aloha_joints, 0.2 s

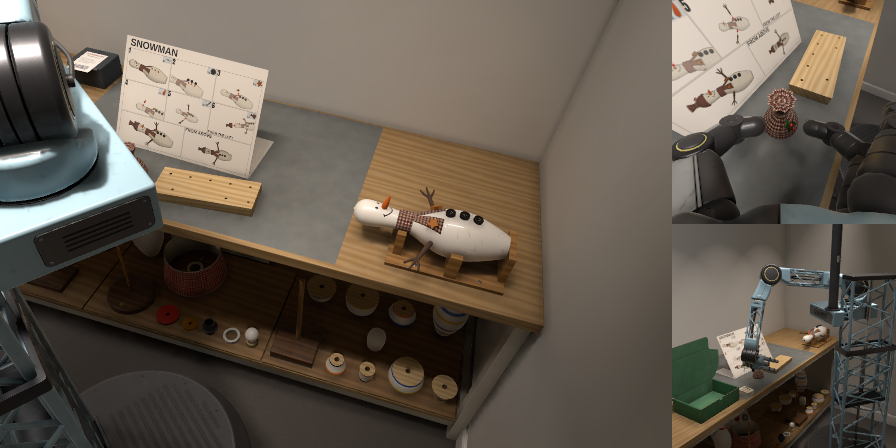R joints -76 78 16 91 107 -74 82, 275 542 97, 74 -36 -57, -43 -90 0, 47, tips 0 -36 158, 30 124 157, 0 34 160, -30 124 157. Torso joints 739. Base. Camera 23 -619 961, 48 51 -71, 79 -61 10
[-1.332, 1.363, 0.284, 1.583, 1.871, -1.285, 1.439, 0.31, 0.000, -0.036, 0.158, 0.030, 0.124, 0.157, 0.000, 0.034, 0.160, -0.030, 0.124, 0.157, 0.739, 0.000, 0.000, 0.000]

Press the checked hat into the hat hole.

[-1.332, 1.369, 0.284, 1.578, 1.866, -1.280, 1.438, 0.31, 0.000, -0.036, 0.158, 0.030, 0.124, 0.158, 0.000, 0.034, 0.160, -0.030, 0.124, 0.157, 0.739, 0.000, 0.000, 0.000]
